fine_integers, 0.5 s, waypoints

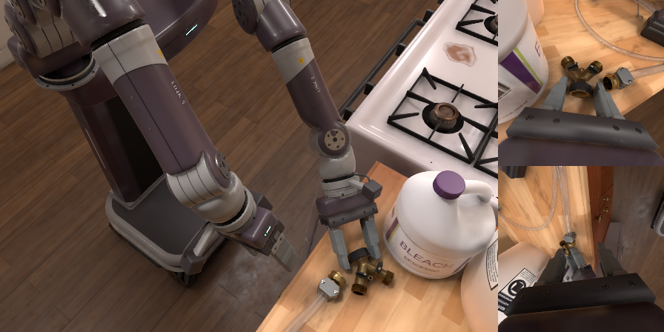R 593 -247 131, 40 20 -89, -91 -2 -41, 60. L 702 -116 19, 65 -44 -61, -56 -83 0, 52. Camera 725 -487 777, -33 45 -83, 80 60 0
59258,-24717,13119,-19648,18482,-2163,5987,70188,-11563,1947,24990,-7602,12205,5159

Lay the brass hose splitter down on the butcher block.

58112,-25115,13637,-19753,18562,-2049,5987,70232,-11557,1886,24995,-7595,12205,5159
